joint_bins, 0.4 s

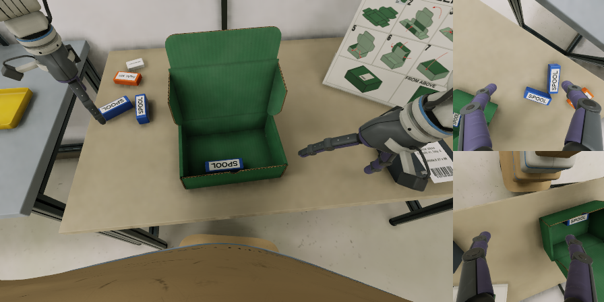R joints 115 48 -102 141 -68 7 99, 297 -206 953, 10 25 -96, 6 96 26, 126, tips 0 -75 146, 0 74 147. L joints 121 39 -129 92 -71 22 0, 428 357 939, 0 0 -100, 75 66 0, 114, tips 0 66 146, 0 -64 147. Torso joints 475. Base. Head 4 60. Camera 90 3 1328, 50 3 -87, 7 -100 0

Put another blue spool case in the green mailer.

128 128 128 127 128 128 127 255 128 128 128 128 128 128 128 127 128 127 128 128 128 230 128 128 128 128 128 128 128 115 191 81 128 128
